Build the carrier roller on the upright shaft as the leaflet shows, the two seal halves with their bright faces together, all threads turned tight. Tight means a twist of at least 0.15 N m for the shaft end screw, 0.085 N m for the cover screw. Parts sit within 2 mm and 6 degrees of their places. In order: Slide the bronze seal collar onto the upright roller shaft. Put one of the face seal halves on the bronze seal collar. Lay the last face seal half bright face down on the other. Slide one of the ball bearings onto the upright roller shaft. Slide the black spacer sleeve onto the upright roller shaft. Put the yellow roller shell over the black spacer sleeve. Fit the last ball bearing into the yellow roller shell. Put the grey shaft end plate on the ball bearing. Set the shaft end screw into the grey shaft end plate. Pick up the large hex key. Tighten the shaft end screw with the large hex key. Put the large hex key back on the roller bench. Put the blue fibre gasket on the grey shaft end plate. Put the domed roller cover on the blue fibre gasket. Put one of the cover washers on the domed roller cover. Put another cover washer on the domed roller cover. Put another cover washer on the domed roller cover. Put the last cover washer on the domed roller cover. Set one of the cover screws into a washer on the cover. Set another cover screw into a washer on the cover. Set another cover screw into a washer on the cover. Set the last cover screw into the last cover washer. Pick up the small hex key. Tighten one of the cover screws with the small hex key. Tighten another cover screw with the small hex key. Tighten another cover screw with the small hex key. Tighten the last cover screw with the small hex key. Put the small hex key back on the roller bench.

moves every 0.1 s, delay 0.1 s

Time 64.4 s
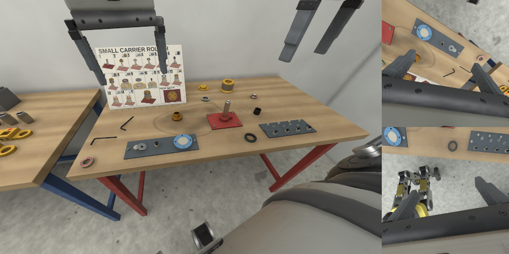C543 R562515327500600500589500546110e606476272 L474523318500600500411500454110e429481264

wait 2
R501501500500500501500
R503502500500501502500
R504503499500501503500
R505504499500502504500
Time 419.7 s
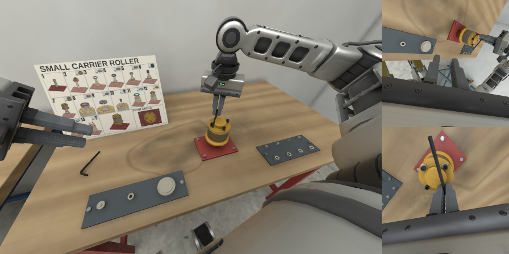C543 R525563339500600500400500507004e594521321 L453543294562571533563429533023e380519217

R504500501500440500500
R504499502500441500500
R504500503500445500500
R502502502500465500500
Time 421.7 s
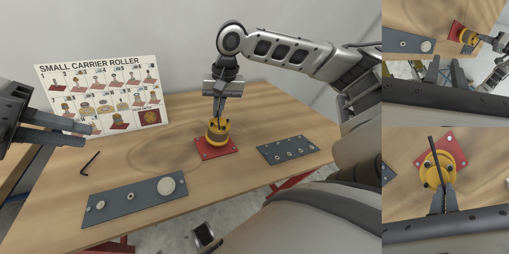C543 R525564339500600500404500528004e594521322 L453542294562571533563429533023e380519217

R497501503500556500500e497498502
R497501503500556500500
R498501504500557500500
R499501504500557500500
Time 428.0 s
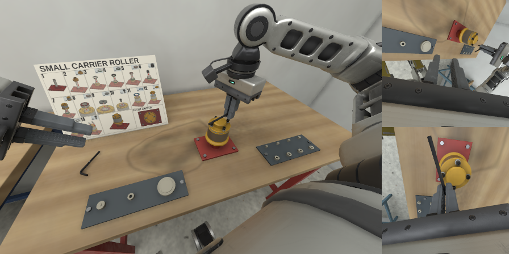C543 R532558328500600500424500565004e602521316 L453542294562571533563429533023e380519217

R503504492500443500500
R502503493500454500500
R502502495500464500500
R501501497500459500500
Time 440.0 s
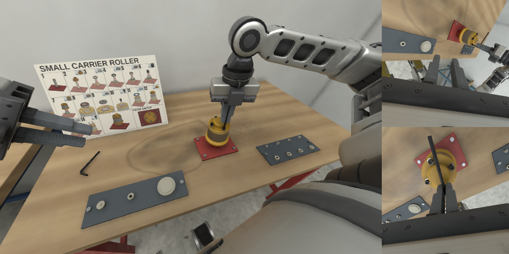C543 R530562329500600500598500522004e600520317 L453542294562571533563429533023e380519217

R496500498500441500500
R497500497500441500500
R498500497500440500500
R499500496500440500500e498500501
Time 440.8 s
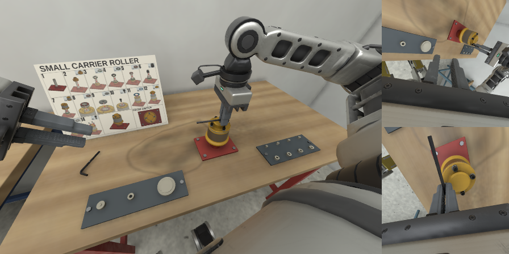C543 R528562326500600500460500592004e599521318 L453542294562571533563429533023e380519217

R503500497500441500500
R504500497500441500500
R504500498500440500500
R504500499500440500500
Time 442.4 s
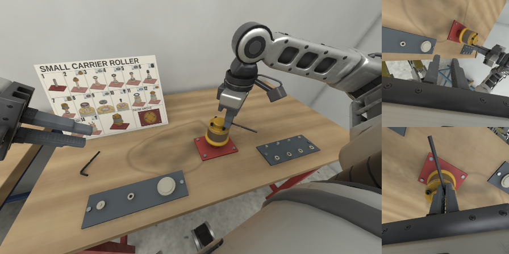C543 R532564325500600500441500419004e601524316 L453542294562571533563429533023e380519217

hold
R500501500
hold
R500501500499504500500
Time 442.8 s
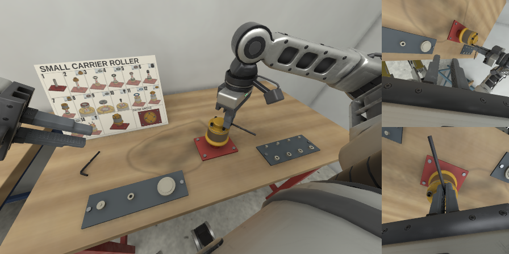C543 R532564325500600500437500422004e601524316 L453542294562571533563429533023e380519217

R499501499500525500500e499497500
R497501498500547500500
R496501498500558500500
R496501499500560500500
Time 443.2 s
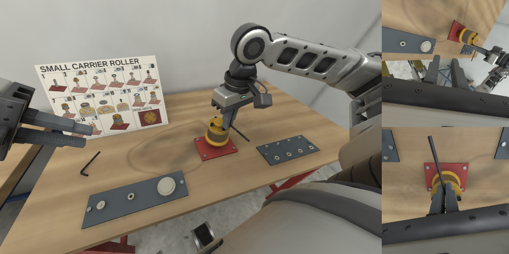C543 R531564325500600500405500469004e601524317 L453543294562571533563429533023e380519217

R496501500500561500500
R496501501500561500500e496495502
R496501502500561500500
R497501503500561500500
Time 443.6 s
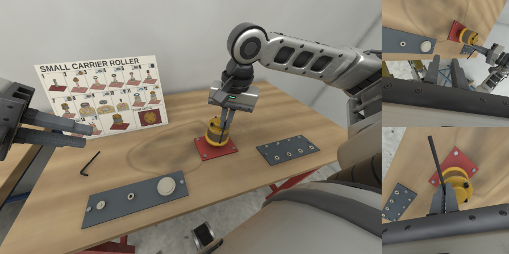C543 R529564325500600500417500555004e599522318 L453543294562571533563429533023e380519217

R497501503500560500500
R498501504500560500500
R499501504500561500500
R500501504500561500500e501496499
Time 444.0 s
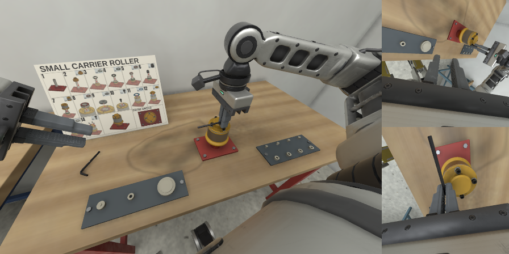C543 R528564326500600500491500600004e598523319 L453542294562571533563429533023e380519217

R501501504500560500500
R502501504500560500500
R502501503500561500500
R503501503500561500500
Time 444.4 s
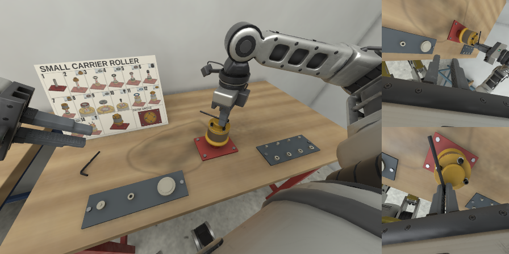C543 R529564328500600500572500569004e599522318 L453542294562571533563429533023e380519217

R504501502500561500500
R504501501500561500500
R504501500500560500500e504497496
R504501499500560500500e504496496
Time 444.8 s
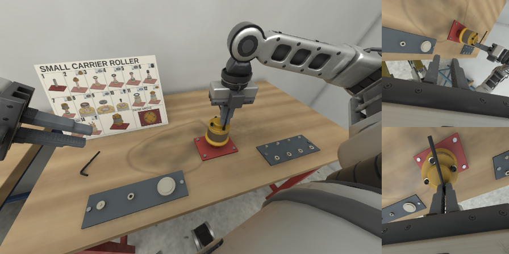C543 R530564329500600500599500487004e600521317 L453542294562571533563429533023e380519217

R504501498500561500500
R503501498500558500500
R502501498500543500500
R501500499500525500500
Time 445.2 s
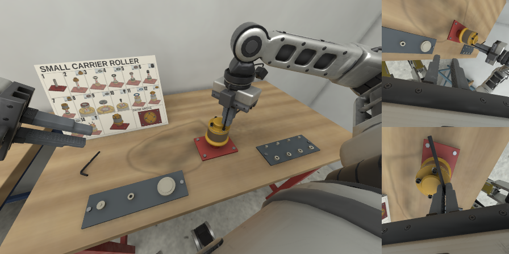C543 R532564328500600500560500420004e602521316 L453542294562571533563429533023e380519217

R500497500500511500500
R500494500500498500500
R499494501500475500500
R497497502500453500500
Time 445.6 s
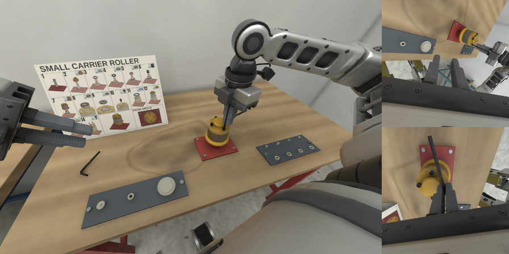C543 R532562328500600500564500424004e601521316 L453542294562571533563429533023e380519217

R496500503500442500500e497499503
R496500502500440500500e497499503
R496500501500441500500e497500503
R496500500500441500500e496499503
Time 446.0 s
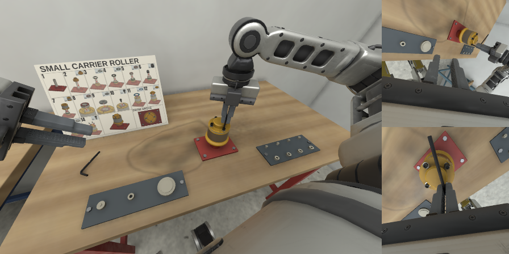C543 R530562329500600500600500500004e600521317 L453542294562571533563429533023e380519217

R496500499500441500500
R496500498500440500500
R497500497500440500500
R498500497500441500500
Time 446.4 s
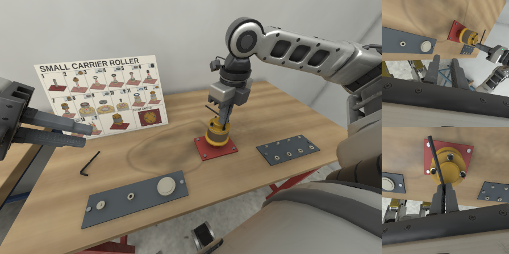C543 R528562328500600500564500577004e598521318 L453542294562571533563429533023e380519217

R499500496500441500500
R499500496500440500500e500499500
R500500496500440500500e501498499
R501500496500441500500
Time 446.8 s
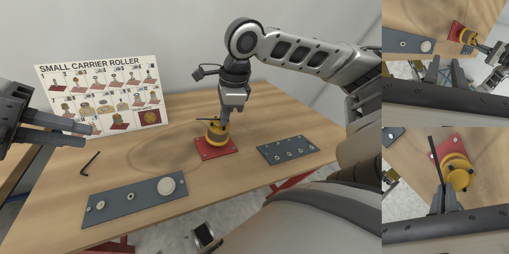C543 R528562326500600500481500598004e598521319 L453542294562571533563429533023e380519217

R502500496499441500500
R503500497499440500500
R503500497500440500500
R504500498500441500500
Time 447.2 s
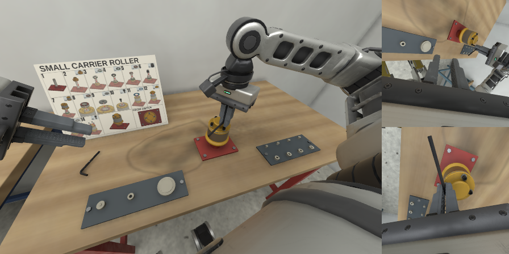C543 R529562325500600500412500548004e599523318 L453542294562571533563429533023e380519217

R504500499500441500500e503499497
R504500500500440500500e506498496
R504500501500440501500
R504500502500441500500
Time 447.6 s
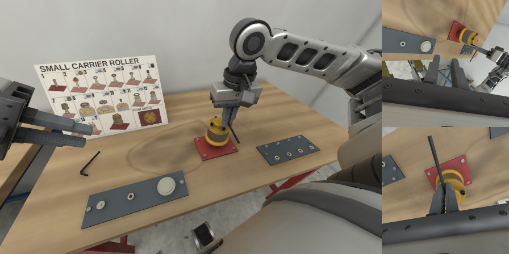C543 R531562325500600500407500463004e601523317 L453542294562571533563429533023e380519217

R503500503500441500500
R503500503500444500500
R502502502500465500500
R500503501
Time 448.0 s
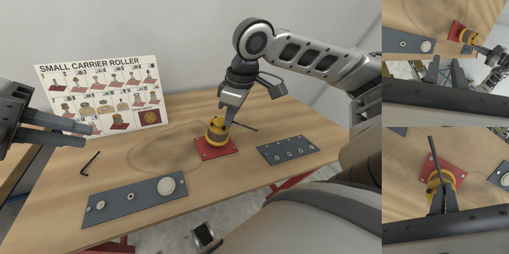C543 R532562326500600500456500410004e601524316 L453542294562571533563429533023e380519217

R499504500500500500500
R500504499500505500500
R500503499500514500500
R499502499500521500500
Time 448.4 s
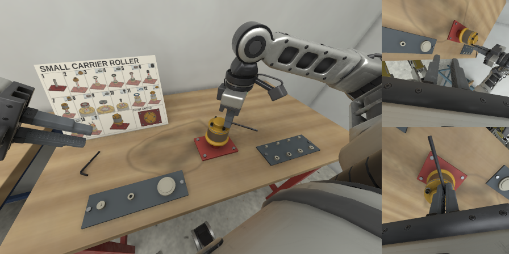C543 R532564325500600500449500414004e602525316 L453542294562571533563429533023e380519217

R499501499500516500500
R500501500
hold
hold
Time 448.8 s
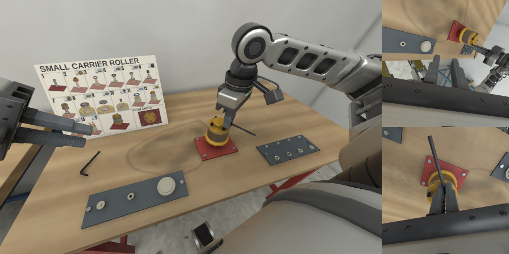C543 R532564325500600500437500422004e602525316 L453542294562571533563429533023e380519217

R499501499500525500500e499497500
R497501498500550500500
R496501498500559500500
R496501499499560500500
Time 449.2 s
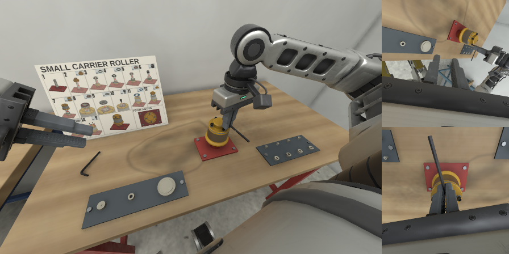C543 R531564325500600500405500469004e601524317 L453543294562571533563429533023e380519217

R496501500499561500500e496497502
R496501501500561500500e497495502
R496501502500561500500
R497501503500560500500
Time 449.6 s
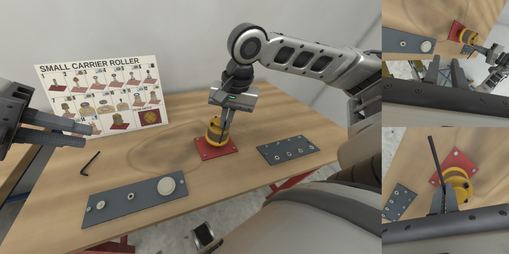C543 R529564325500600500417500555004e600523318 L453542294562571533563429533023e380519217

R497501503500560500500
R498501504500561500500
R499501504500561500500
R500501504500561500500e499498500
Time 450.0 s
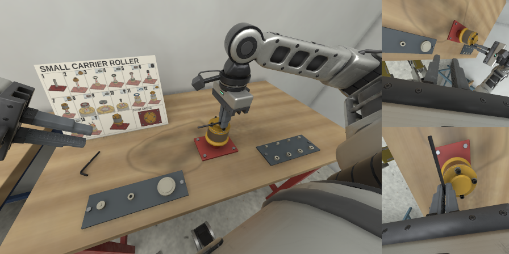C543 R528564326500600500491500600004e599523318 L453543294562571533563429533023e380519217

R501501504500560500500e500496499
R502501504500560500500e500498499
R502501504500561500500e503499498
R503501503500561500500
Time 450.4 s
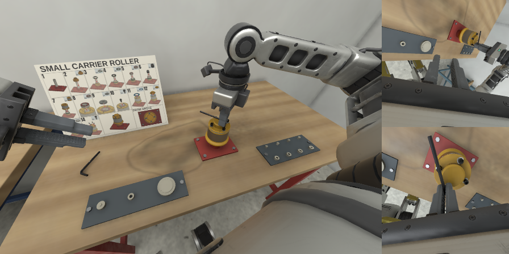C543 R529564328500600500572500569004e599522318 L453543294562571533563429533023e380519217

R504501502500561500500
R504501501500560500500
R504501500500560500500
R504501499500561500500
